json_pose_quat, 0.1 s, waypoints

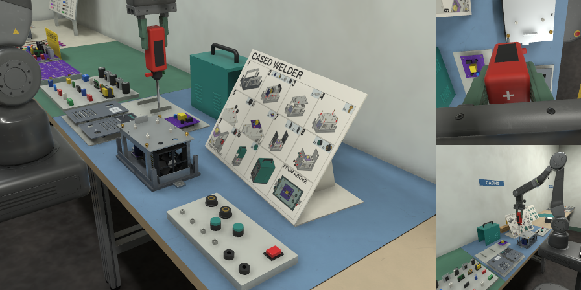R 419 22 1102, 0 0 -100, -100 0 0, 42. Base. Camera -54 -946 1339, 51 74 -44, 82 -57 0
{"arm": {"position": [0.419, 0.022, 1.102], "rotation": [0.002, -0.708, 0.706, -0.001], "gripper": 0.042}, "base": [0.000, 0.000, 0.000]}

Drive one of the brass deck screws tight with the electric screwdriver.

{"arm": {"position": [0.419, 0.022, 1.104], "rotation": [0.002, -0.707, 0.707, -0.001], "gripper": 0.001}}
